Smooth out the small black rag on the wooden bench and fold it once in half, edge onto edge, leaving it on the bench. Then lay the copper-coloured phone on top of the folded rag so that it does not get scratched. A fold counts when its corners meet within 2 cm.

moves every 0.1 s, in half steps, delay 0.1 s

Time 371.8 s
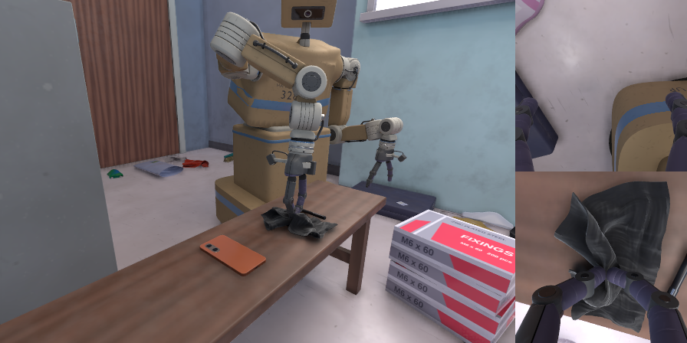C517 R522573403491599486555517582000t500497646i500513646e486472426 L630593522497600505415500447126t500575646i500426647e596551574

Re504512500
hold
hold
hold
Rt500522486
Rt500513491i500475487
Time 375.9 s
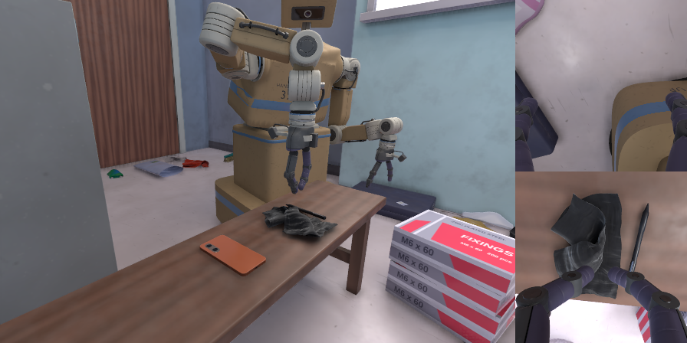C517 R524557408500600502563499578012t500485646i500514647e478467426 L630593522497600505415500447126t500575646i500426647e596551574

R479502486509538504500t500509496i500485493e513498500
R479502484509538504500t500503499i500495498e515498499
R479502484508538503500t500506498i500491497e512504496
R479504484508538503500
R480502483508536503500t500497501i500504502
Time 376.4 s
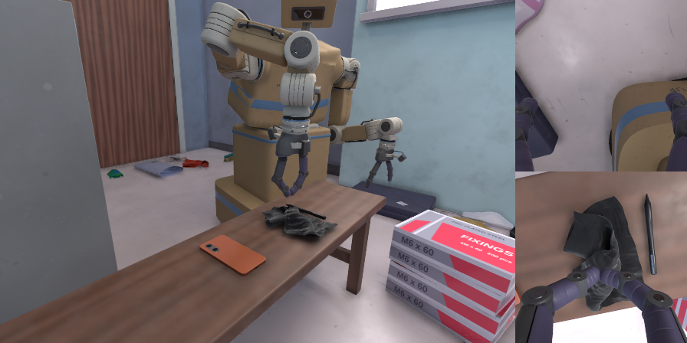C517 R519559404498599511585496552000t500491644i500505644e480468426 L630593522497600505415500447126t500575646i500426647e596552574

R479504486511536504500t500498502i500505503
R479504486511538504500i500505502
R479504486509538504500
R479504486509538504500
R479502486508538503500
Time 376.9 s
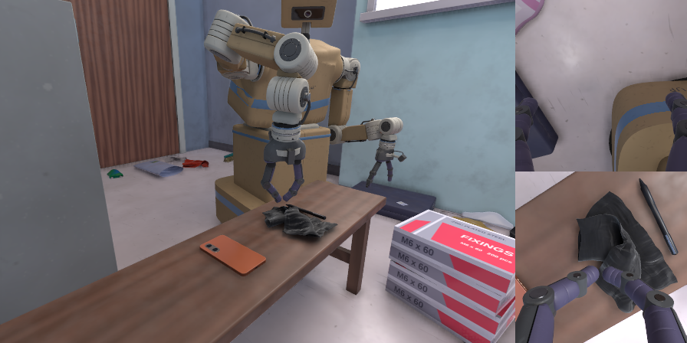C517 R513561399501598520598496518003t500490646i500510647e483472426 L630593522497600505415500447126t500575646i500426647e596551574

R478504487509536504500
R478504487509536504500
R480506487509538504500
R481510489508538503500
R484526490509536500500
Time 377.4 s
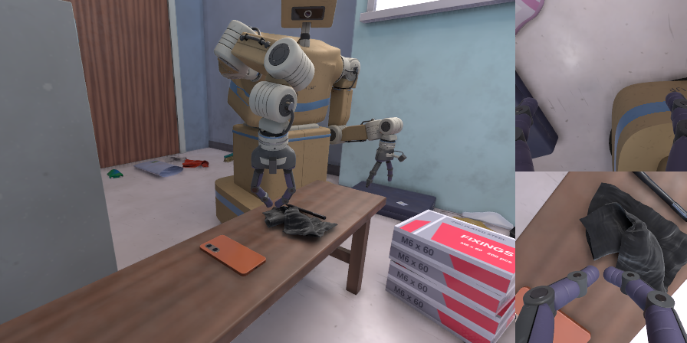C517 R508562395505596527599498487004t500490646i500510647e489477426 L630593522497600505415500447126t500575646i500426647e596551574

R484540490512534496500
R486544494512530496500e496544502
R487538500509526496500e482534500
R495530503504516496500e485524501
R499524503501508497500e492518502
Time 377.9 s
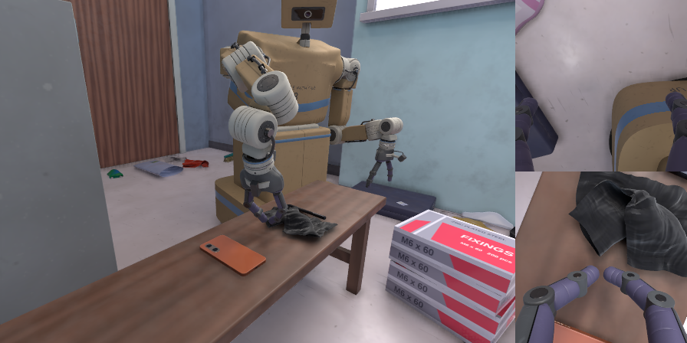C517 R505573393516593534591499458004t500490646i500510647e491489427 L630593522497600505415500447126t500575646i500426647e596552574

R500520504e491510500
R497516504498502501500e493508499
R496508502e498506501
hold
Rt500499500
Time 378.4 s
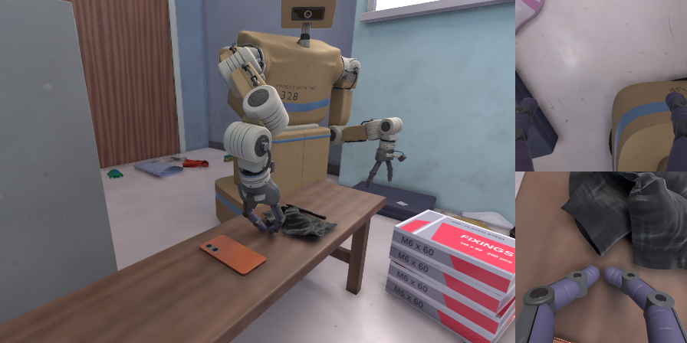C517 R505577393517593534590499456003t500490646i500510647e489490427 L630593522497600505415500447126t500575646i500426647e596552574

hold
R501498502498502501500t500493500i500506500
R501486502489510505500t500479500i500519500
R502470508481516512500t500477500i500522500
R508456516479518517500t500485500i500515500
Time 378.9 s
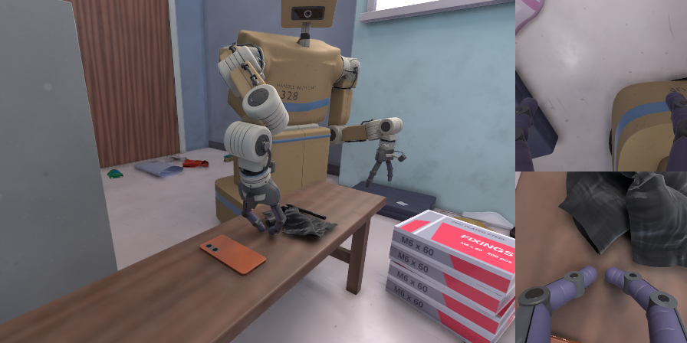C517 R505577392517594530588500453016t500483646i500515646e488488426 L630593522497600505415500447126t500575646i500426647e596551574

R517456516478520518500t500499500i500504500
R529464517478524518500t500504500i500498500
R534476519479524515500
R534496519480520514500
R529516517484514513500
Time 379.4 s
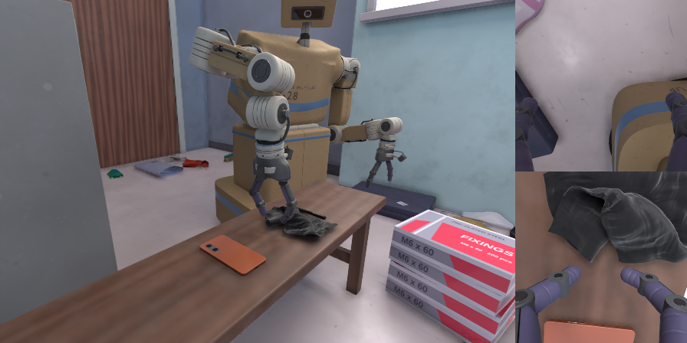C517 R509569395506599509578501437039t500472646i500527646e471479426 L630593522497600505415500447126t500575646i500426647e596551574

R520526513489508510500
R510526506494504505500
R504522503
R502520504
R501516502
